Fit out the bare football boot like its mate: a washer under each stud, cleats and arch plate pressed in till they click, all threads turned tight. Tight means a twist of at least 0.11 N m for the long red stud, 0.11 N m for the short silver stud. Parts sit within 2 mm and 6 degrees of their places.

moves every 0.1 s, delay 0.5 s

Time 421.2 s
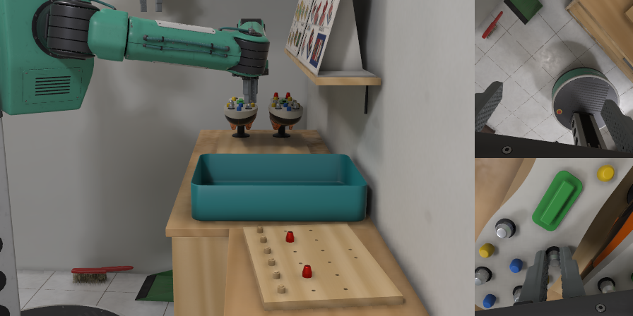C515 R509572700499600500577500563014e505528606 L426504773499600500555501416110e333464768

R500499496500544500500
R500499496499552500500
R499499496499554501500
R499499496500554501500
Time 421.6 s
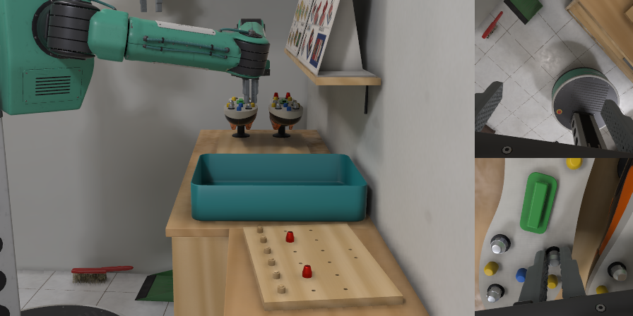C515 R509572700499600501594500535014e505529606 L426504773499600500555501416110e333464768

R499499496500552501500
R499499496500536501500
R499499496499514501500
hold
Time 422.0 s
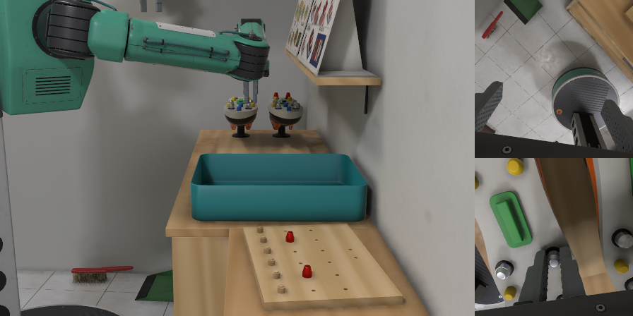C515 R510572700500600501595501468014e505531606 L426504773499600500555501416110e333464768

hold
R499499498500500500500
hold
hold
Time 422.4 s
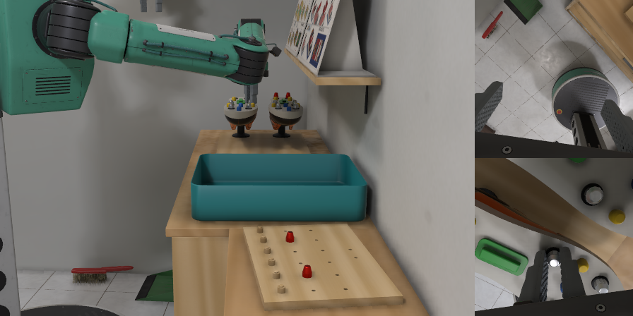C515 R510572700500600501558501419014e504532606 L426504773499600500555501416110e333464768

hold
R500499499500500500500
hold
hold
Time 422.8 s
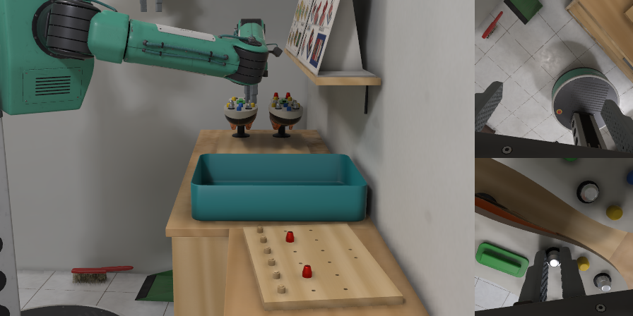C515 R510572700500600501557501418014e504532607 L426504773499600500555501416110e333464768

hold
R500499498500500500510
R499499499500500500509
R499499499500497500500
R499499497500478500500
R499499496500457500500
R499499497500448500500
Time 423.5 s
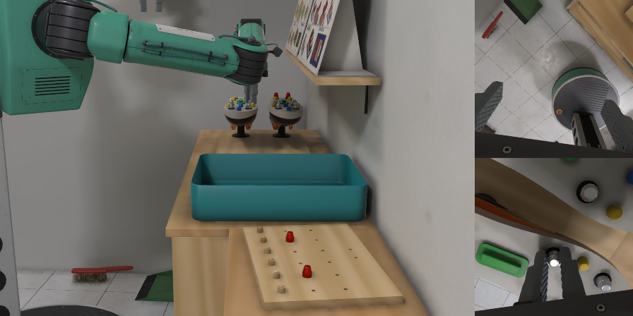C515 R510572700500600501557501418018e504532607 L426504773499600500555501416110e333464768

R499499498500446500500
R500499498500445500500
R500499499500446500500
R500499499500446500500
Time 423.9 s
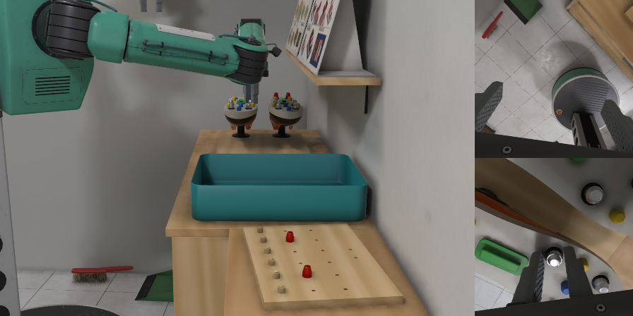C515 R510572699500600500575500433023e505531606 L426504773499600500555501416110e333464768

R499499498500446500500
R500499498500446500500
R500499499500446500500
R500499499500446500500
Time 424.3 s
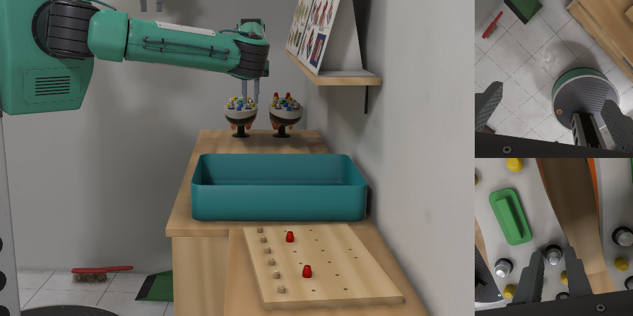C515 R510572699500600500599500510023e505528606 L426504773499600500555501416110e333464768

R499499498500446500500e500499502
R499498498500446500500
R500499499500446500500
R500499499500446500500
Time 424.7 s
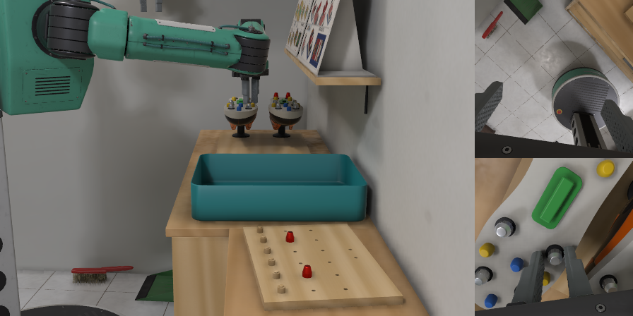C515 R510572699500600500560500580023e506526606 L426504773499600500555501416110e333464768

R499499499500446500500
R500499499500446500500
R500499499500449500500
R500499498500467500500
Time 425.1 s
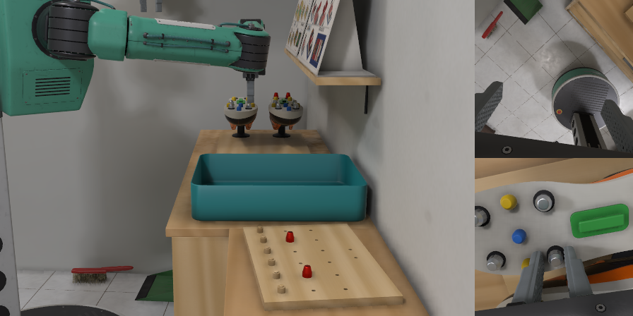C515 R510572699500600500481500598023e506524605 L426504773499600500555501416110e333465768

R499499498500488499500
hold
hold
R500499499500500500477
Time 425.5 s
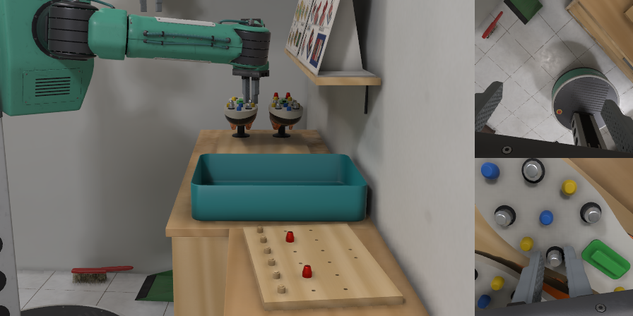C515 R510572699500600500415500553023e506523605 L426504773499600500555501416110e333465768

hold
hold
hold
R500499498500503500500
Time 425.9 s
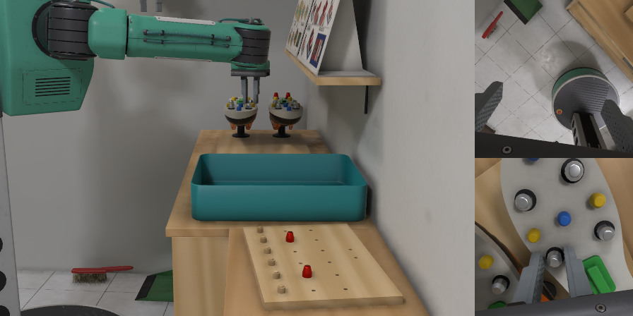C515 R510572699501600500406500535023e506522605 L426504773499600500555501416110e333465768

R500499498500521500500
R500499498500542500500
R500499498500552500500
R500499498500554500500
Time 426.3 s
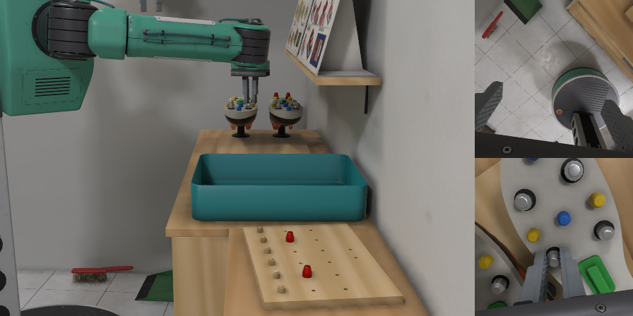C515 R510572699500600500406500534014e506522605 L426504773499600500555501416110e333465768

R500499498500554500500
R501499498500554500500
R501499498500554500500e498508502
R501499498500554500500
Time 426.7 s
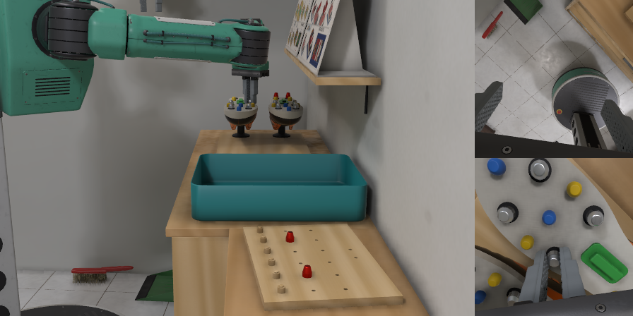C515 R509572699500600500437500578014e506523606 L426504773499600500555501416110e333465768

R501499497500555500500
R501499497500553500500
R501499497500540500500
R500499497500526500500
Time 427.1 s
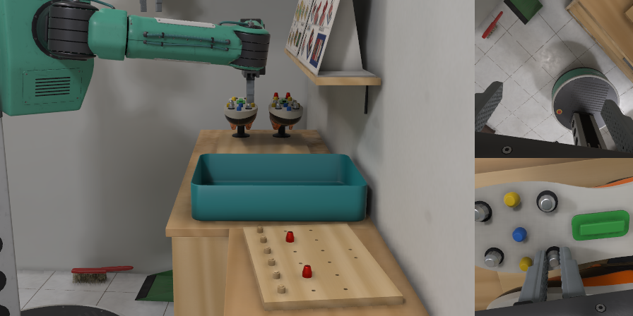C515 R509572699499600500514501599014e506525606 L426504773499600500555501416110e333464768

R500499496500520500500
R500499496500518500500
R500499496499518500500
R500499496499520500500
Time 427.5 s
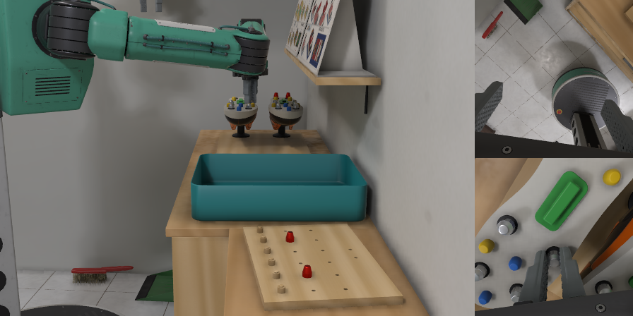C515 R509572700499600500577501564014e505527606 L426504773499600500555501416110e333464768

R500499496499532500500
R500499496499546500500
R500499496499552500500
R500499496500554500500
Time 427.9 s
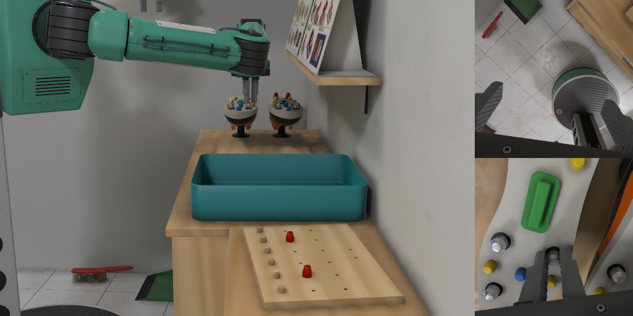C515 R509572700499600501591500542014e506528606 L426504773499600500555501416110e333464768

R499499496500554501500
R499499496500551501500
R499499496499533501500
R499499497499512501500
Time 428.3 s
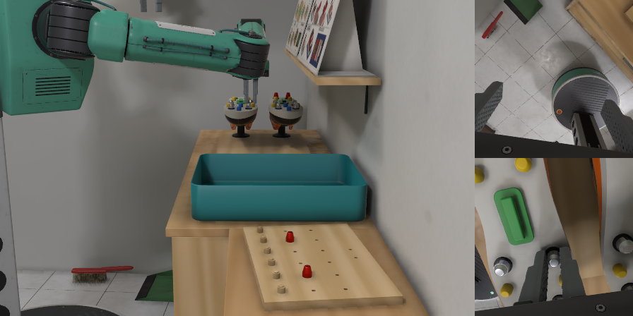C515 R510572700500600501599501486014e505529606 L426504773499600500555501416110e333464768

hold
hold
R500499498500500500500
hold
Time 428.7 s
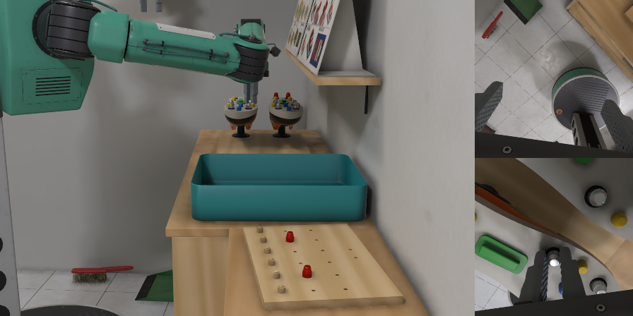C515 R510572700500600501560501420014e505531606 L426504773499600500555501416110e333464768

hold
hold
R500499499500500500500
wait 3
R500499499500500500510
R500499499500500500509
hold
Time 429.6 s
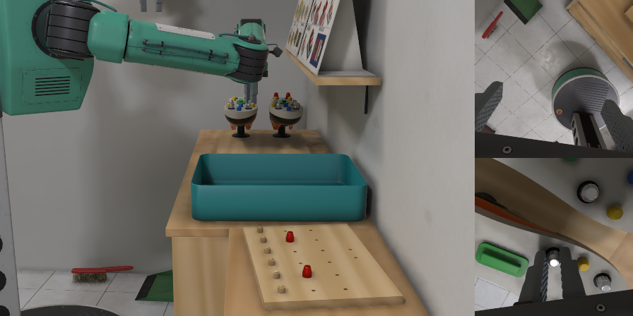C515 R510572700500600501557501418014e505532607 L426504772499600500555501416110e333464768

hold
R499499498501496500500
R499499497500478500500
R499499496500460500500
R499499497500453500500
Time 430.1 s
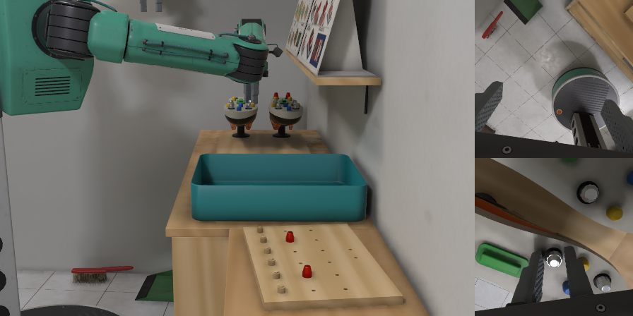C515 R510572700500600500557501418023e504531607 L426504773499600500555501416110e333464768

R499499498500451500500
R499499499500451500500
R500499499500451500500
R500499498500451500500
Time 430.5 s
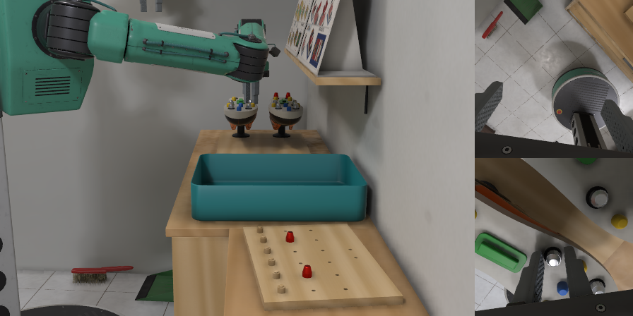C515 R510572699499600501575501434023e505531606 L426504773499600500555501416110e333464768

R500499498500451500500
R499499498500452500500
R499499499500452500500
R500499499500451500500
